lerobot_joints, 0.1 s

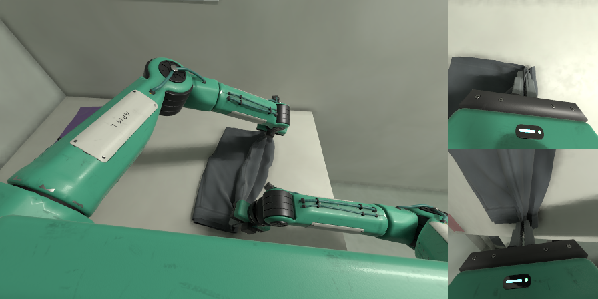R joints 38 37 -84 133 41 -69 101, 287 -11 852, 0 48 -88, -19 -86 -47, 5. L joints 86 -9 -121 65 69 -56 79, 681 -131 863, 46 0 -89, -15 -99 -7, 4. Torso joints 705. Base. Head 6 54. Camera 128 5 1486, 58 6 -82, 10 -100 0
{"right_j1.pos": 37.6, "right_j2.pos": 37.4, "right_j3.pos": -84.4, "right_j4.pos": 133.3, "right_j5.pos": 40.9, "right_j6.pos": -68.9, "right_j7.pos": 101.4, "right_grip.pos": 5, "left_j1.pos": 86.2, "left_j2.pos": -8.7, "left_j3.pos": -121.5, "left_j4.pos": 64.7, "left_j5.pos": 68.9, "left_j6.pos": -55.7, "left_j7.pos": 79.3, "left_grip.pos": 4, "t1.pos": 705.0, "forward.pos": 0.0, "left.pos": 0.0, "turn_left.pos": 0.0, "pan.pos": 5.7, "tilt.pos": 54.4}

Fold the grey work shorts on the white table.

{"right_j1.pos": 33.8, "right_j2.pos": 42.1, "right_j3.pos": -83.6, "right_j4.pos": 132.8, "right_j5.pos": 39.1, "right_j6.pos": -57.9, "right_j7.pos": 98.7, "right_grip.pos": 0, "left_j1.pos": 83.3, "left_j2.pos": -10.8, "left_j3.pos": -120.2, "left_j4.pos": 60.0, "left_j5.pos": 68.2, "left_j6.pos": -59.2, "left_j7.pos": 75.5, "left_grip.pos": 5, "t1.pos": 702.9, "forward.pos": 0.1, "left.pos": -0.1, "turn_left.pos": 0.0, "pan.pos": 5.7, "tilt.pos": 54.4}
